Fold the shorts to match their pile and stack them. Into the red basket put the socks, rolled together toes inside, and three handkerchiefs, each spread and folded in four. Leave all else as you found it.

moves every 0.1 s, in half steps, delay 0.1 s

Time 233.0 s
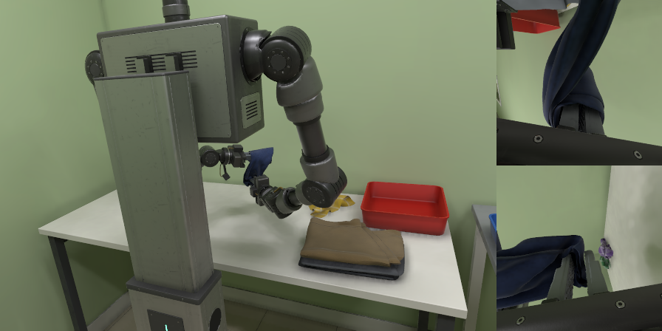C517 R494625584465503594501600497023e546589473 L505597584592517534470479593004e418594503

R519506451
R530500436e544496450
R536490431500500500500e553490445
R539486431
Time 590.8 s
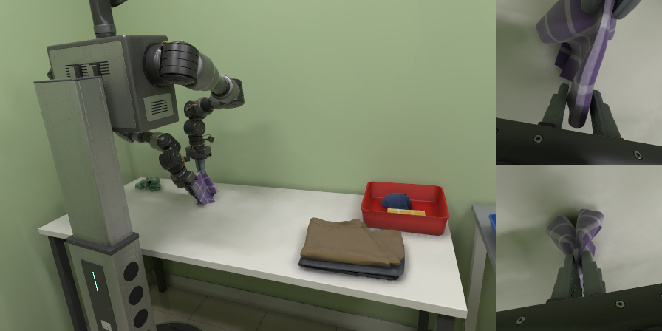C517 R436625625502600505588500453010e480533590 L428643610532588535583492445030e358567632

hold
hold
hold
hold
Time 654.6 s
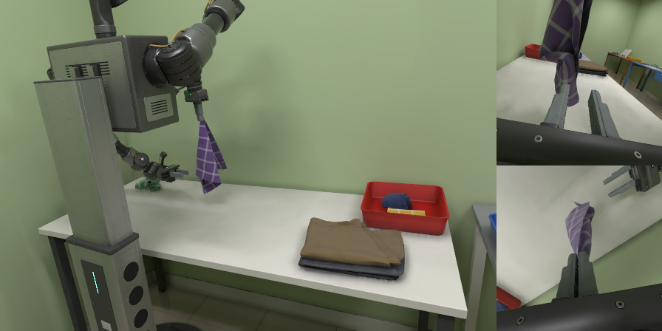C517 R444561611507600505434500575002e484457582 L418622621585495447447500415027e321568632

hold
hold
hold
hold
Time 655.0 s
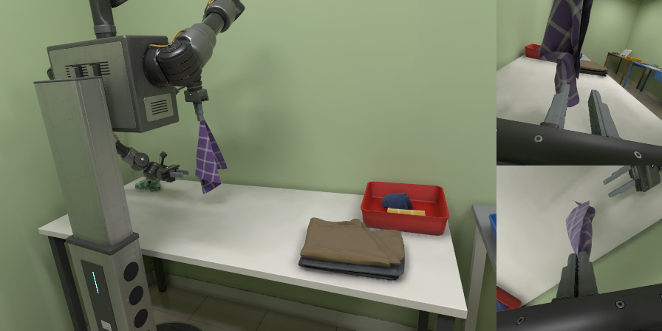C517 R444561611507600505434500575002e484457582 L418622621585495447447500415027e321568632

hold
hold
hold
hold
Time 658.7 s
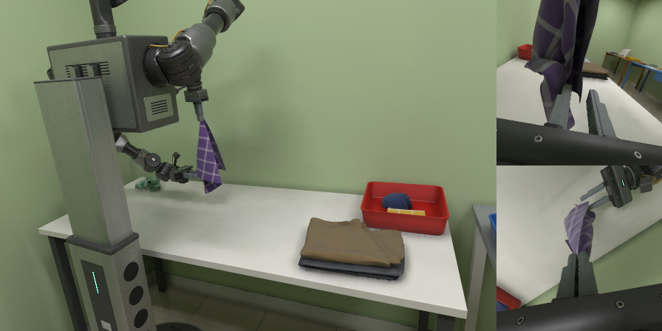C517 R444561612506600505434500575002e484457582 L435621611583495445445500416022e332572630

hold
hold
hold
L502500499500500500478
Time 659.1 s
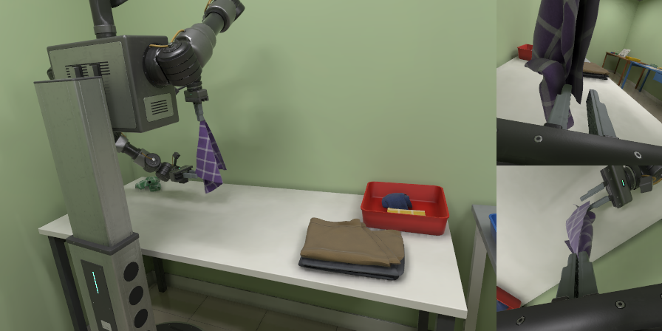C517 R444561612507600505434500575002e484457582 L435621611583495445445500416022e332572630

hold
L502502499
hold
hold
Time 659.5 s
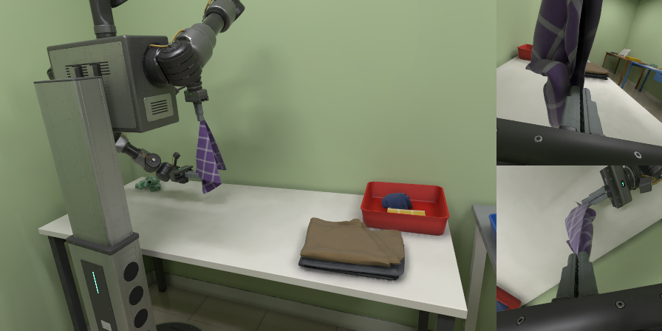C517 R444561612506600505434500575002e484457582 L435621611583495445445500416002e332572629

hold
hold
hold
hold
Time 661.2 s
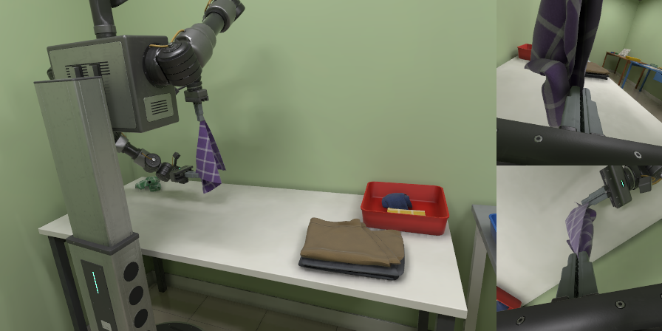C517 R444561611504600504437499578002e488458582 L434621611584498446446500416002e329569633

R507510481488530520500 L463484512511496519500e445456533
R506508482488532520500 L463482515512496521500e448454531
R505508481488532520500 L463482515512498521500
R505508481490532519500 L463482515513498518500
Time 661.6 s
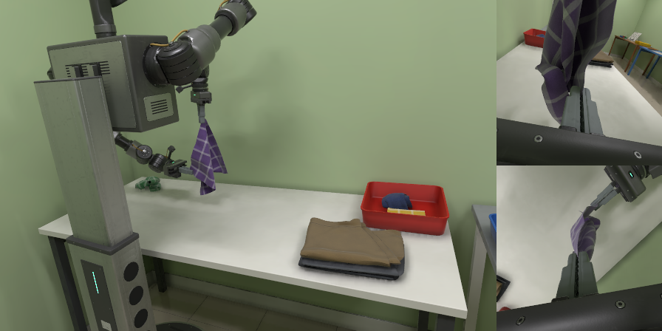C517 R446563607491600497456499590002e498463579 L427617614585514449448500414002e318560639

R506510482490532519500 L465482514513498518500
R505512481492532522500 L465476511514498522500
R503516479495532525500 L462468511515498527500
R502516477498532525500 L460464508516498528500
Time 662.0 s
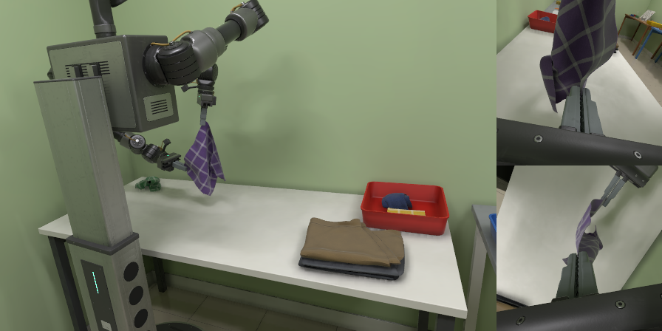C517 R446565604476597495476500597002e510471573 L419613617582531452450500414002e309550643

R502518477498530525500 L458464506515498527500
R502516477499530527500 L458462506515498527500
R503516479499532527500 L458464509515498527500
R503516479498532525500 L458464509516498528500
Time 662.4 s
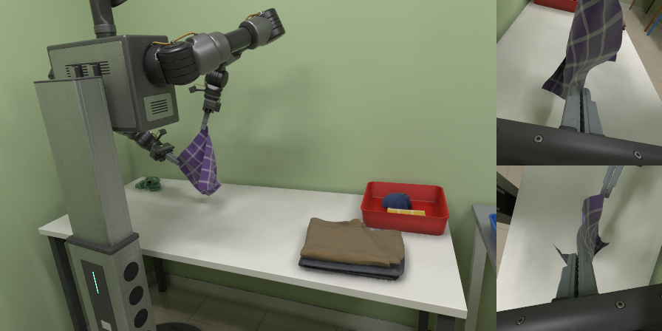C517 R447569599459591500497498600002e523481564 L411606619576550458451500413002e302539647

R503518479499532524500 L460464508516498528500
R500522479502530524500 L464462501515500527500
R499526477506528523500 L469460494515500527500
R499530477506526523500 L471460490515500527500
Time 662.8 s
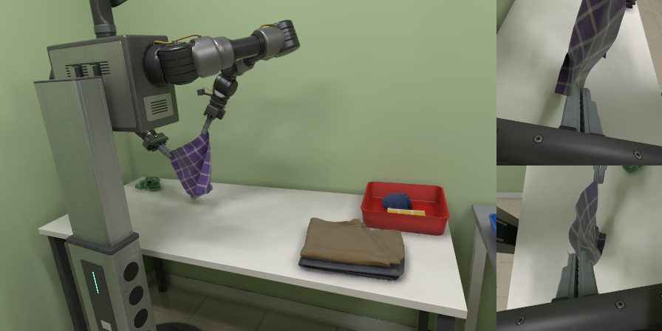C517 R447572596447584509516500599002e531490555 L404600620566566464453500412002e300531649

R501530476508524522500 L471460490515500527500e523446525
R501530476508524522500 L471460490512500527500e529446525
R502530477508524522500 L471460490512500527500e537444526
R500532479506526523500 L470460489512500527500e546438527
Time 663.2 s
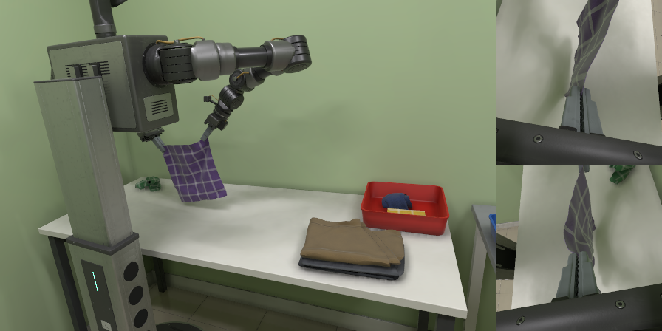C517 R447579591436573524535499594002e540506538 L397591618552581472453500412002e305518655

R499530477507524520500 L471464488513502525500e550444526
R491530468506516513500 L474486478509502516500e537472513
R484528459 L475512464
R477530454500502500500e499530483 L473530455500500503500
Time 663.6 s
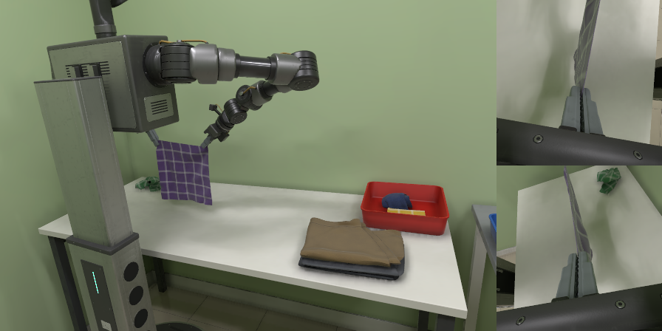C517 R447584586432565536547500588002e542515529 L393585615541589478452500412002e311511658

R475528458 L472530458
R484520472 L482520473
L493508488
hold
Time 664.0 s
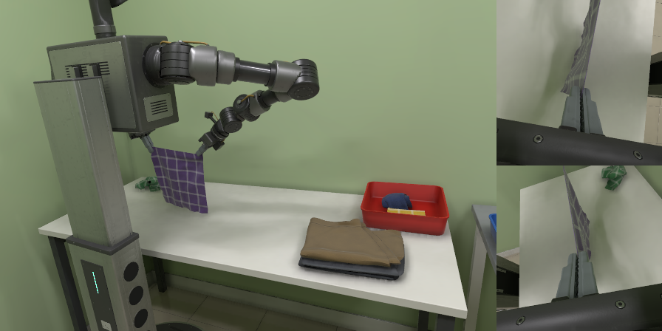C517 R442589579432564536548500588002e541521526 L388590608540589478452500412002e311516657

hold
hold
hold
hold
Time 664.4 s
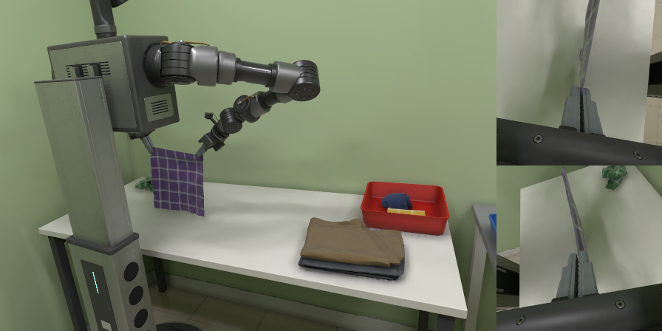C517 R442589578432564536548500588002e541521525 L388590607540589478452500412002e311516657

hold
hold
hold
hold
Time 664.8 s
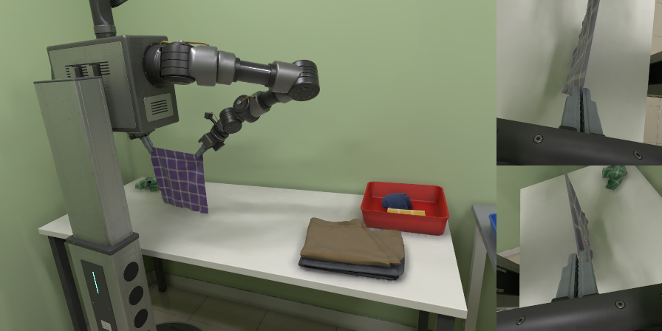C517 R442589578432564536548500588002e541521526 L388590607540589478452500412002e311516657

hold
hold
hold
hold
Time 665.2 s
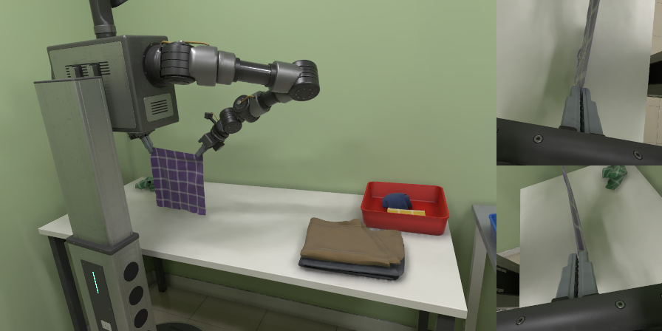C517 R442589578432564536548500588002e541521526 L388590607540589478452500412002e311516657

hold
hold
hold
hold
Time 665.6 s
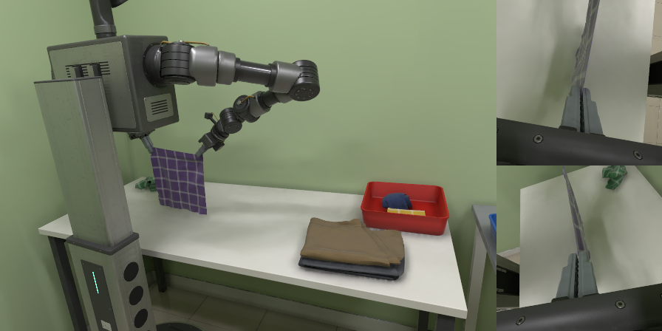C517 R442589578432564536548500588002e541521526 L388590607540589478452500412002e311516657

hold
R509524514 L506526513501500502500
R518548527 L513548528503500503500
R525558542503500497500 L520560543507500505500
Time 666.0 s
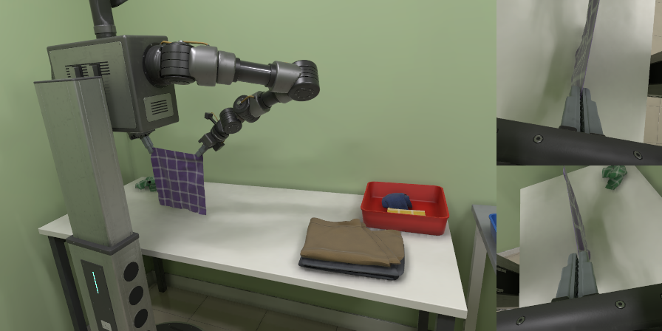C517 R443590579432564536548500588002e541522526 L389592608540589479452500412002e311517657

R530552551508500494500 L525554552511498504500
R533548555509500489500 L528550555515498503500
R533548555509500489500e489512527 L528548555517498501500
R531550552509500489500 L527552553515500503500
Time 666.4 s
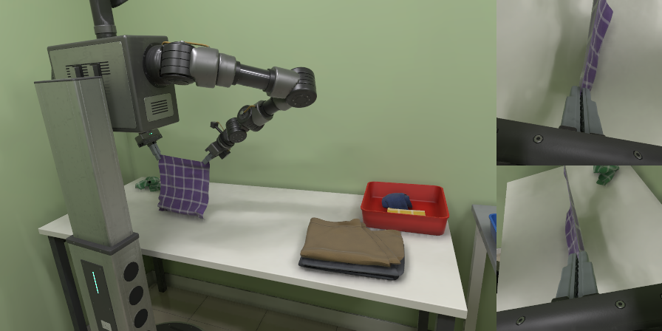C517 R448601588434564539547496588002e539527529 L393602617538591485453505412002e315523657

R528554549509500489500 L524556553515500503500
R528554549509500489500 L524556550515498503500e524526498
R530554548508500491500 L524554550514498501500e523524496
R529552546508502491500 L523556549514498501500e522526495
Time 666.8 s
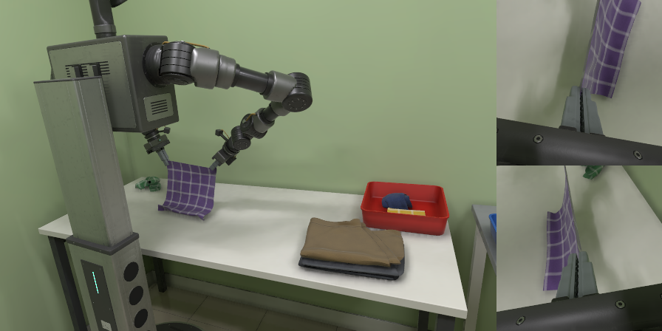C517 R453613599438565543547486587002e535532535 L399614629536593495453514413002e321529656

R529554546509502489500 L523556549516498500500
R527554548511500491500 L523556549516498500500
R530554548511500491500 L521556550514498501500
R530558551509502489500 L522560552514498501500
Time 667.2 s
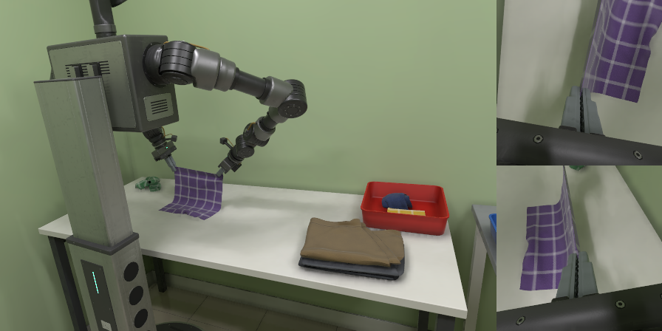C517 R458622607441566547546479586002e532537538 L403623637536593503454521414002e324534655

R531560552509502489500 L525564555517498501500
R532564554509502489500 L525566555518498500500
R532562551511502488500 L525564555517496499500e532534486
R532564551510502487500 L525564555517496499500e535534486
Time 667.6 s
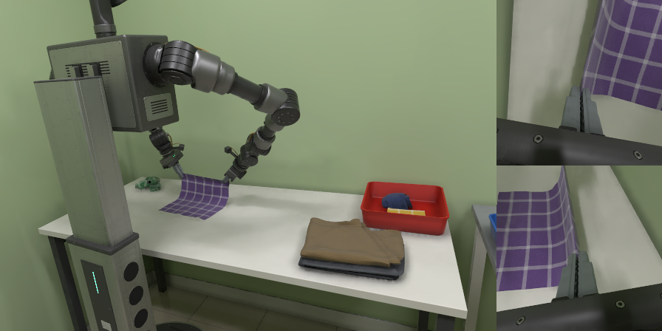C517 R464635618446565553545470584002e525546544 L409636648535592514455530416002e331542652

R531560552511502488500 L524564556516498500500e537534485
R532556554508502491500 L522558554514498501500e538532483
R532548554506502492500 L525550555513498500500
R534544553505502491500 L524546553510496499500
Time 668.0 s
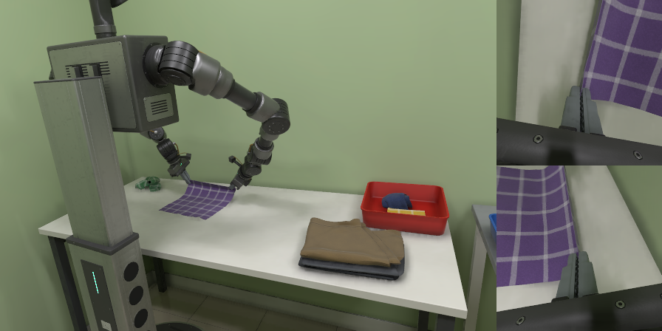C517 R469647628450565557544462582002e516554550 L415648659535591523456538419002e339548649

R530540548505502491500 L521544550510496499500
R521526532503502495500 L513528534
L503514516504500502500
R505500503
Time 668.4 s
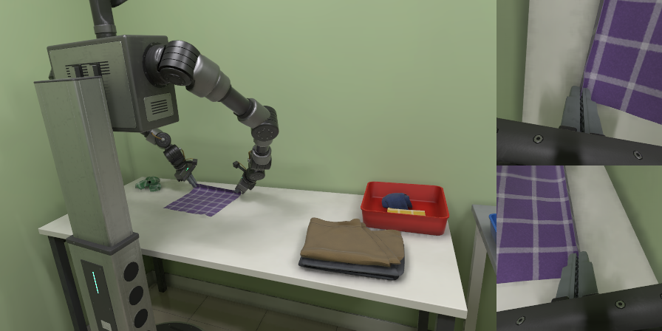C517 R473653636452565559543458580002e509558553 L419655666535589528457542420002e345552647

hold
hold
R498480494497500500500 L491482495498500501500
R493460485494500502500 L486464486495500504500
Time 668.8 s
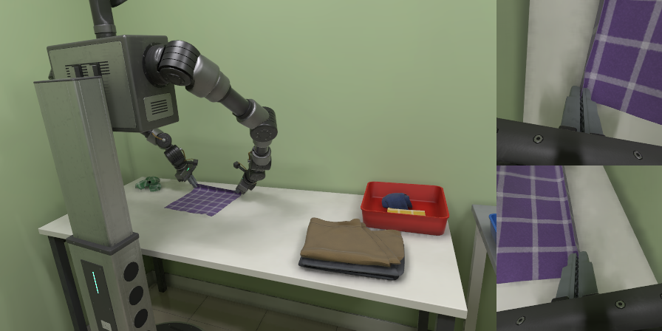C517 R474654636453565560543458580002e509558553 L419654666535589528457542420002e344551647

R492446478491500502500 L483450480495498504500
R489446475491500502500 L482452476494498505500
R486452468493500504500 L479456468494500505500e481470518
R481458459491500505500 L473462462491500505500
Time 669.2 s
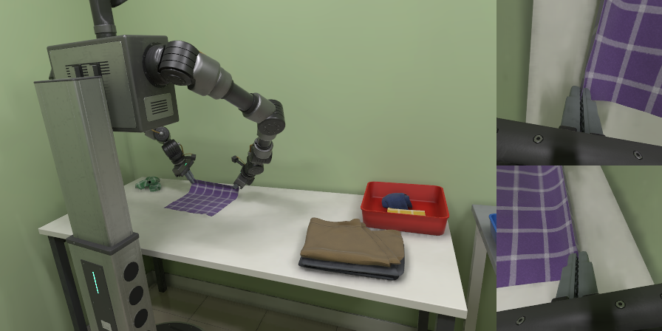C517 R472645632452566557544462581002e516552551 L417646662533591525457538419002e341547650

R477462454490500503500 L470466455490500506500
R476464452490500503500 L469470453491500508500
R475474448493500504500 L469478450492500506500
R474486444494500502500e520484478 L468488446
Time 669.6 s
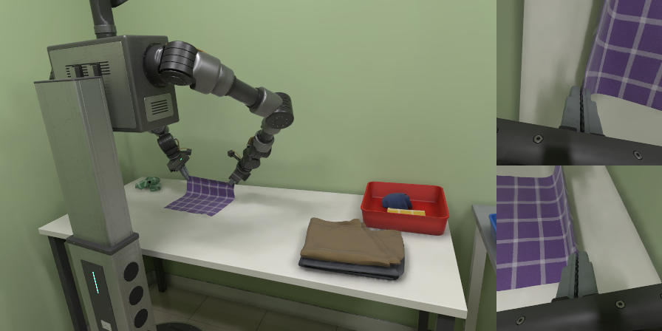C517 R466637623449568553545469583002e524545545 L411638652530594519455531416002e336542652

R472492442494498502500 L467496445495500504500
R472496445494498502500 L465500443495500504500
R472508445496500501500 L465512446495500504500
R473520447496500501500 L466522447e485516492
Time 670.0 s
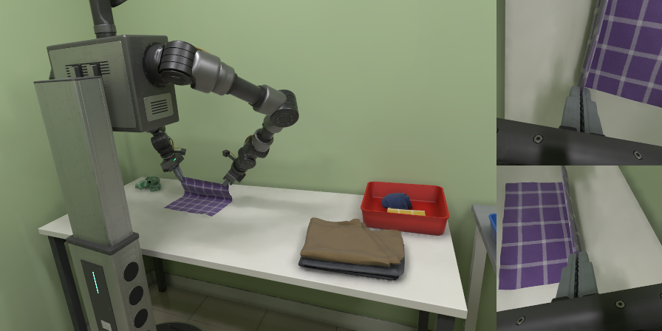C517 R461636613448568551545472585002e526545542 L406637643529594516454528416002e333543652

R473526447 L468530449497500503500
R476528450497500500500 L470530449
R479532453 L473534455
R481532459 L475536461
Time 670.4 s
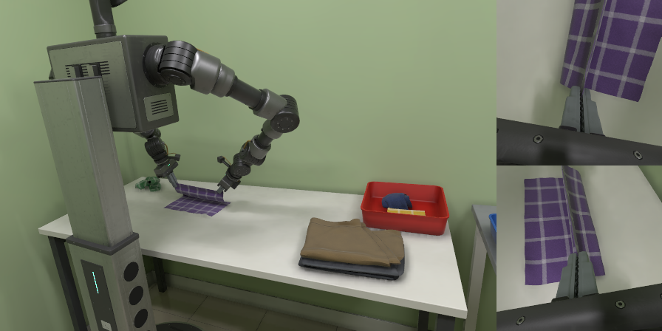C517 R455641602447569550546474585002e526550536 L400642632528595514454526415002e329548649

R482534463 L476538462
R485534466 L476536465
R491524476 L484524477
hold
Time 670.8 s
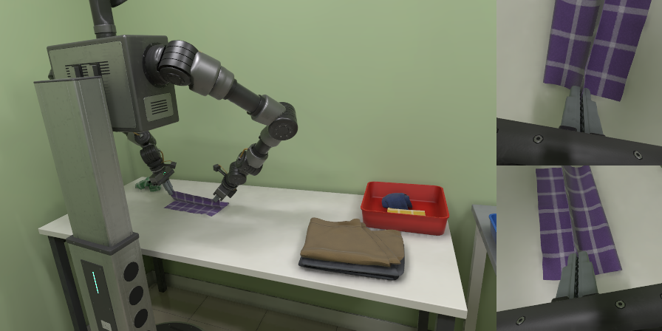C517 R451648595447569550546474585002e523555533 L396649625528595514454526415002e327553646

hold
L496504501
hold
R498506494 L492510494
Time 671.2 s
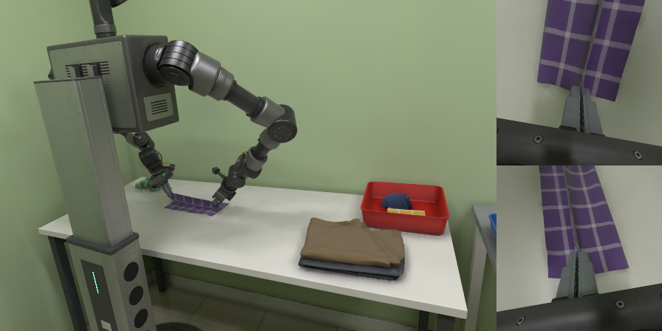C517 R451648594447569550546474585002e523555533 L396649624528595514454526415002e327553645

R487518485 L485522482
R482530476 L481534474
R484532477 L481536474e496520485
R493524485 L486528480
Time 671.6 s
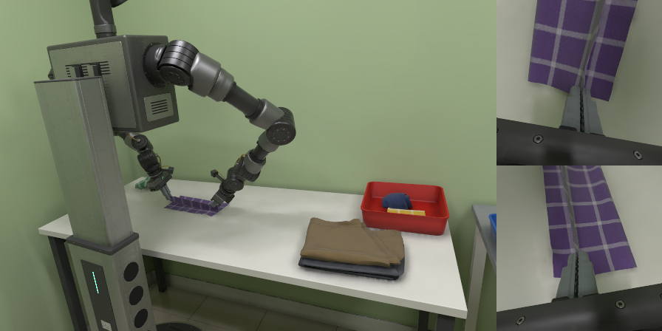C517 R448652591447569550546474585002e521559532 L394653620527595514454526415002e326557643

R498512494
hold
hold
hold
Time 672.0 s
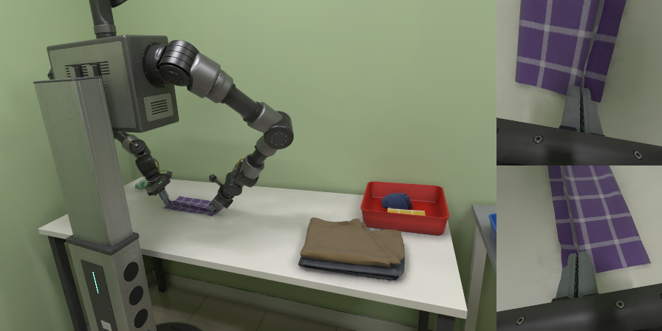C517 R448655589447569550546474585002e520560531 L393656619527595514454526415002e326558642

R501500502499500498522 L497502500498500501522
hold
L500502500
hold
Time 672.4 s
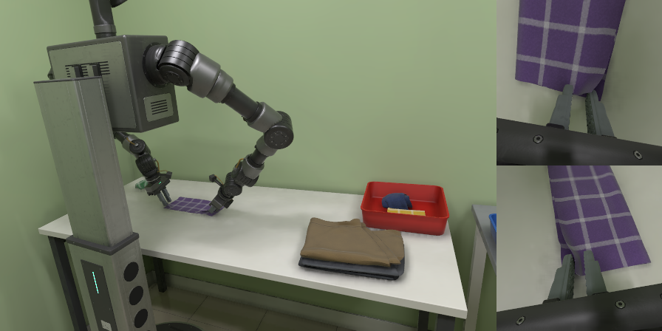C517 R448655589448570549546474585024e520560531 L392656619527595514454525415024e326557642

hold
hold
R496498493 L496498493
R489496478499500498500 L486496480
R485496463497500497500 L480496470
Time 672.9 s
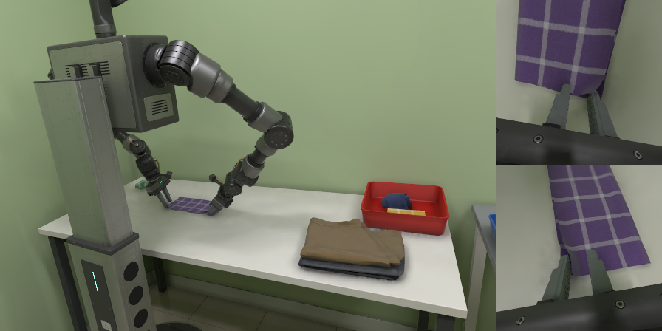C517 R447655589448570549546474585024e520560531 L392656618527595514454525415024e325558642

R482496460498502494500 L476496465
R483486467492502491500 L483484470498498501500
R489466483483506486500 L492464481497498505500
R495448497475506479500e516456550 L504446489492500509500e528476521
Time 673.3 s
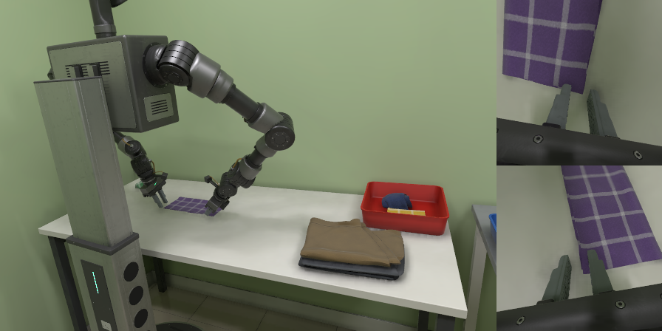C517 R445654582451573548546475585024e521560528 L388655612527595514454525415024e322559641

R497444500472508476500e509450570 L507440496491500511500e542470528
R498454501478506480500e503460566 L506452498492500509500
R500474500 L502474499
R500492500496500495500 L500492500
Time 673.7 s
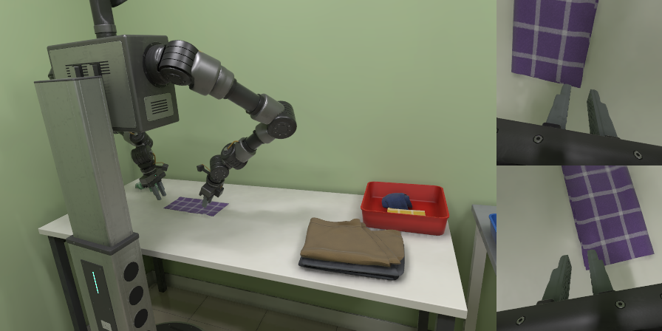C517 R444644582464585537547482586024e523552539 L389644611521597509453518413024e328554645

hold
hold
hold
hold
